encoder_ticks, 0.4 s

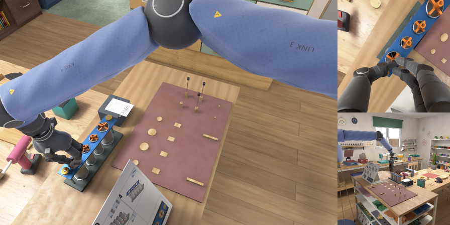R joints 94 -9 -127 56 -66 23 -73, 880 138 152, -4 -11 -99, -63 -77 11, 0, tips 0 -12 176, 15 13 178, -15 7 176. Torso joints 943. Base. Camera 366 212 909, 41 -49 -77, -75 -66 2
3113,1941,602,2685,1291,2307,1220,0,0,-12,176,15,13,178,-15,7,176,943,0,0,2048

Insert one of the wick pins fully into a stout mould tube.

3113,1941,602,2685,1292,2307,1220,6,0,-16,177,15,17,178,-15,10,176,943,0,0,2048
